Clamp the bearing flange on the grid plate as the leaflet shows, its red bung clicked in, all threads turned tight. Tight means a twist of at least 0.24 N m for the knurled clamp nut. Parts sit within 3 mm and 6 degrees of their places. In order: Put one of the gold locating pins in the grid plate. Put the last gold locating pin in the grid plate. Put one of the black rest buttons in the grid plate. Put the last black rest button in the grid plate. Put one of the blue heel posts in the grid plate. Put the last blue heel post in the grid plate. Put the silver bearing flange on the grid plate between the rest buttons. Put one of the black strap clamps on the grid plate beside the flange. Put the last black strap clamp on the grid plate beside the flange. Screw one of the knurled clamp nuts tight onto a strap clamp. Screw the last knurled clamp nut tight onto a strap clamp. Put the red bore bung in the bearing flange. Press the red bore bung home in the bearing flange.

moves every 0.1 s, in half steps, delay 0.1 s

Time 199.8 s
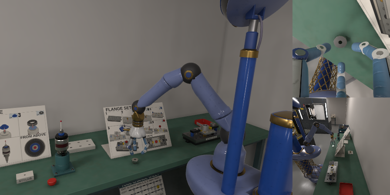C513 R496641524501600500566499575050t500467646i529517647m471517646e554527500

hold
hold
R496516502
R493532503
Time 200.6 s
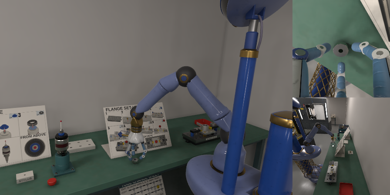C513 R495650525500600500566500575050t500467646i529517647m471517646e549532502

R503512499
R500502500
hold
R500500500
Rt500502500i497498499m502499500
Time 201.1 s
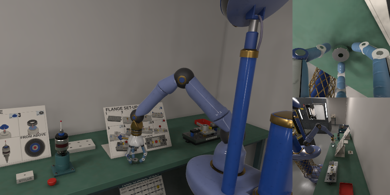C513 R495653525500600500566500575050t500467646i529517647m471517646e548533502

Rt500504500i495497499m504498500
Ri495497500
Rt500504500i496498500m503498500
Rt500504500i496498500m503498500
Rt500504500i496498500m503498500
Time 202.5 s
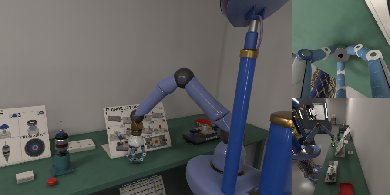C513 R495652525500600500565500576028t500478645i517511645m480511646e549532502

R518472516502476501500
R535478531500464500500t500528484
R556482550500448500500
R571482564500436500500
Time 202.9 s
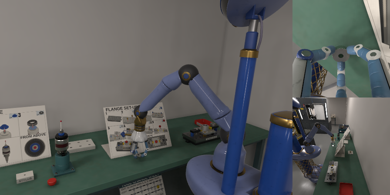C513 R502647531499600501542500591028t500478645i518511646m480512645e556527506

R579480569501432498500
R581480570501430498500
R581482570501428498500
R582482573501428498500
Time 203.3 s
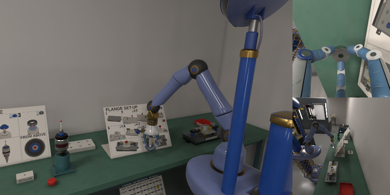C513 R520643547499600501489499599028t500478645i518511646m480512645e569522515

R580480572501428498500
R581480570501428498500
R581480570501428498500
R579482569501428498500
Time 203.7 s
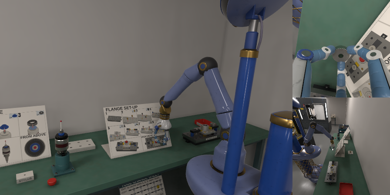C513 R538638562499600500439499579028t500478645i518511646m480512645e582519522

R580482572501428498500
R580482572501428498500
R580480572501428498500
R581480570501428498500
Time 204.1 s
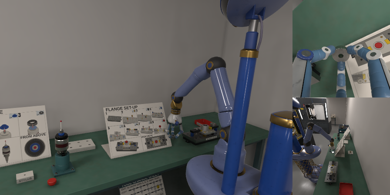C513 R556635578499600500406499535028t500478645i518511646m480512645e593519528

R581480570503428499500
R579482569503428499500
R579482569502428497500
R581482570502428497500
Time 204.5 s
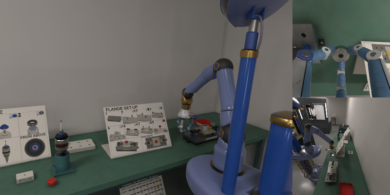C513 R573630594499600500402499481028t500478645i518511646m480512645e604521533

R581482570501428498500
R579482569503430499500
R573482565503434499500e551528528
R561486553501442498500
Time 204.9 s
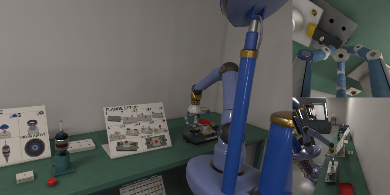C513 R591627609499600500425500433028t500478645i518511646m480512645e615527540

R541502536501456498500
R520516517503470499500
R506512506503484499500
hold
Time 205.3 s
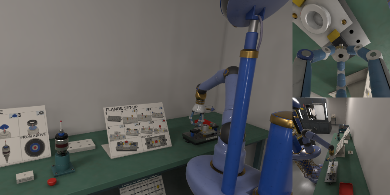C513 R597628614500600500444500417028t500478645i518511646m480512645e620531543

R498498499500500500500
hold
R500500500t500529483i466478472m536480472
R501506498t500530483i465478471m537480472
R503514499
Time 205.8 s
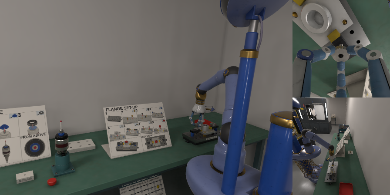C513 R597628614500600500444500417028t500478645i518511646m480512645e620531543

R503514499
R501512498500504500500
R500506500500524500500
R499502497500550500500
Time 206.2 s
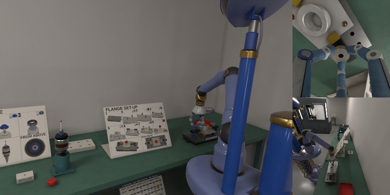C513 R597631614500600500441500419028t500478645i518510645m480512645e619531544

R499502497500576500500
R499502497499596502500
R499502497499604502500
R499502497499604502500
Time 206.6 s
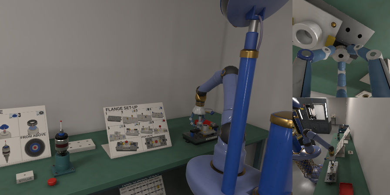C513 R597631614500600501405500468028t500478645i518510645m481512645e614530543

R499502497499604502500t500530482m536478471
R499502497499606502500
R498502499497604501500
R498502499497604501500
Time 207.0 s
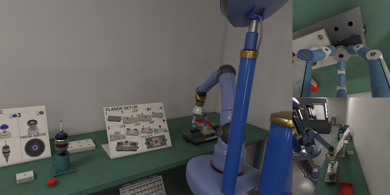C513 R597631614500600501411500546028t500478645i518511645m480512645e608529543

R501502498500604500500
R501502498500606500500
R499502497499606502500
R499502497499604502500
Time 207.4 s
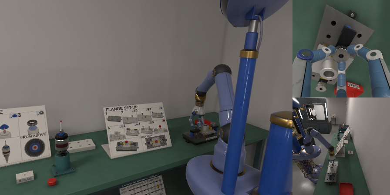C513 R597631614500600500471500596028t500479645i518511646m480512645e602529542

R499502497498604499500
R501502498498606499500
R501502498499606502500
R501502498499604502500
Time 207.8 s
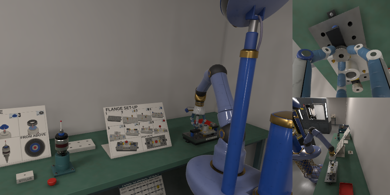C513 R597631614500600500548500588028t500479645i518511646m481513645e596529542

R499504497500606500500
R499504497500604500500
R499502497499604502500
R499504497497604501500
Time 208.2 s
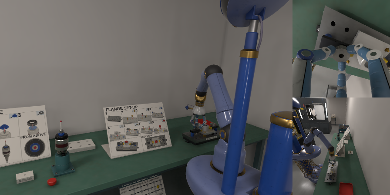C513 R597631614500600500597500526028t500478645i519510646m481513645e591530542

R499504497497604501500t500529483i463479470m534477472
R499504497499606502500
R499504497499606502500
R499504497497604501500
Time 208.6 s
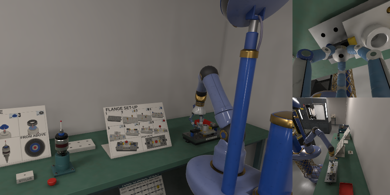C513 R597631614499600500586501449028t500478645i519510645m481512645e585532542

R499504497497604501500
R499504497498602499500
R499504497500586500500
R499504497499562502500
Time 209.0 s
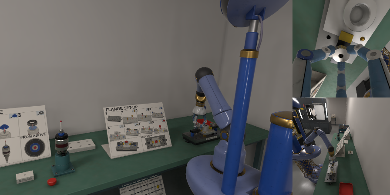C513 R597631614500600500526500403028t500478645i518510645m481511645e579535542

R498504499499534502500
R498504499
R498504499500502500500
hold
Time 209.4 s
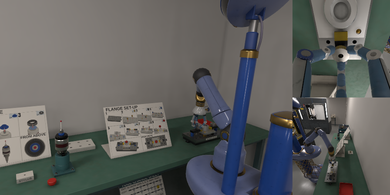C513 R597631614499600501504501400028t500478645i518510645m480511645e578535542

hold
Rt500523488i471484480m528482481
R498504499498498499500t500508497i489494495m511493495
Rt500499500i500500501m500500501
R498504499499496502500t500499500i501500500m499501500
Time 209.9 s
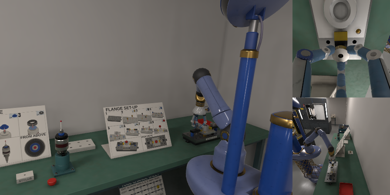C513 R597631614500600500504500400029t500477645i519511646m480511645e577535542

Rt500499500i501501500m499501500
R500504500500494500500t500499499i501501499m499501499
R500502500500476500500t500497500i502501500m497502500
R500500500500454500500t500497500i502501500
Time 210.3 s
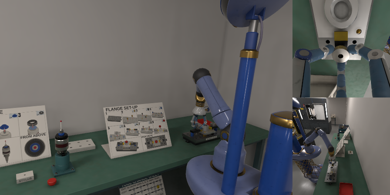C513 R597632614500600500510500400034t500474645i521512646m478513645e578535542

R500498500501428498500m499501500
R500498500503406499500t500499500i503502500m499501500
R500498500502400501500t500499501i503502501m498501501
R500498500500398500500t500499501i503502501
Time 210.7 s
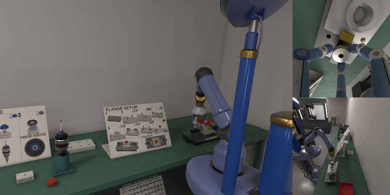C513 R597632614500600500564501423039t500472645i523513646m476514645e583533542

R500498500501398498500t500499501
R500498500501396498500t500499500
R500498500500396500500t500499500i501501500
R500500500500398500500
